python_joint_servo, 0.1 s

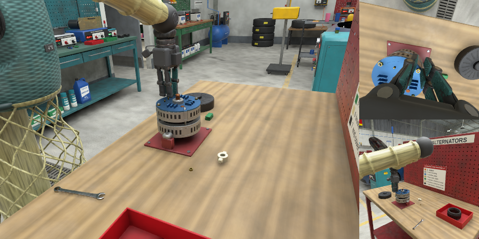R joints 113 41 60 113 -80 -70 -86, 680 -140 151, 0 -1 -100, 46 89 -1, 17. Torso joints 702. Camera 802 -954 424, -10 90 -42, 100 9 -4
arm.servo_j([1.965, 0.708, 1.039, 1.968, -1.392, -1.223, -1.509])
arm.gripper.move(0.017)
torso.move(0.702)

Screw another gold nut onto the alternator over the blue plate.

arm.servo_j([1.959, 0.713, 1.047, 1.970, -1.397, -1.229, -1.656])
arm.gripper.move(0.006)
